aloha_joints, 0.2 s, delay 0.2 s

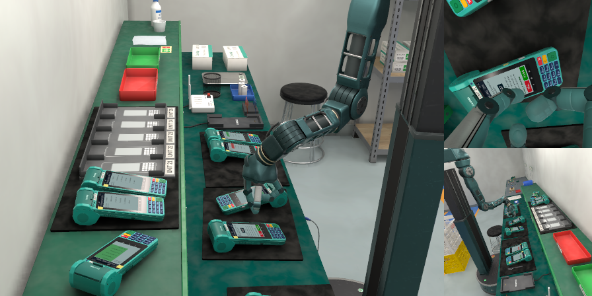R joints -49 2 90 -39 -82 -95, 351 213 102, 4 7 -100, -85 53 0, 9, tips 0 0 153, 17 10 113, -17 10 113. Torso joints 813. Base. Camera 385 1474 906, 4 -89 -44, -100 -6 3
[-0.860, 0.029, 1.578, -0.680, -1.439, -1.654, 0.06, 0.000, 0.000, 0.153, 0.017, 0.010, 0.113, -0.017, 0.010, 0.113, 0.813, 0.000, 0.000, 0.000]

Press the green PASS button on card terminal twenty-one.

[-0.900, 0.039, 1.480, -0.657, -1.324, -1.609, 0.06, 0.000, 0.000, 0.153, 0.017, 0.010, 0.113, -0.017, 0.010, 0.113, 0.813, 0.000, 0.000, 0.000]
